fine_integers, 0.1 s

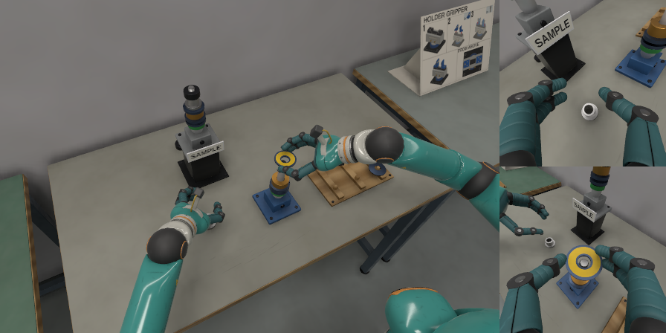R 569 -2 224, 63 53 -57, 71 -69 14, 45, tips 0 -32 145, 12 25 145, -12 35 147. L 603 209 128, 63 -53 -57, -74 -64 -21, 46, tips 0 32 145, 12 -31 146, -12 -31 147. Base. Camera 168 324 824, 54 -30 -78, -46 -89 3
56899,-213,22413,-23502,-10972,-13037,4502,0,-3183,14496,1151,2542,14548,-1152,3514,14669,60266,20896,12845,23162,-12124,13403,4597,0,3215,14524,1151,-3102,14639,-1152,-3083,14667,0,0,0

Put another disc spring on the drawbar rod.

57207,-83,20438,-23505,-10974,-13036,3029,0,-2397,14333,1151,2586,14563,-1152,2492,14494,60268,20906,12814,23163,-12119,13397,4616,0,3177,14544,1151,-3076,14636,-1151,-3080,14665,17,16,-1
